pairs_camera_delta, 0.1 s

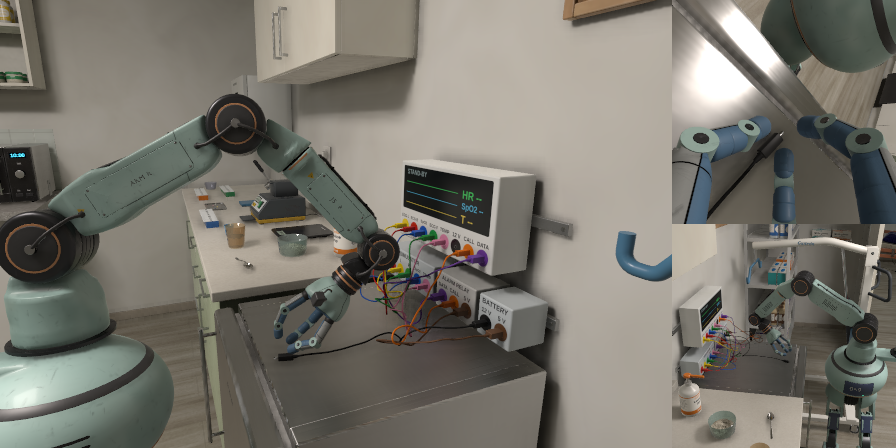R -93 228 833, -70 72 4, -49 -52 70, 26, tips 0 -21 147, 18 11 147, -18 10 147. Base. Camera 483, 0 -97 -24

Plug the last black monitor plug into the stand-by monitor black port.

position x=+0 y=+15 z=+4 rotation rx=+1.5 ry=-2.9 rz=+1.3 grip=+1 thumb thumb_x=+0 thumb_y=+0 thumb_z=+0 index index_x=+0 index_y=+0 index_z=+0 middle middle_x=+0 middle_y=+0 middle_z=+0
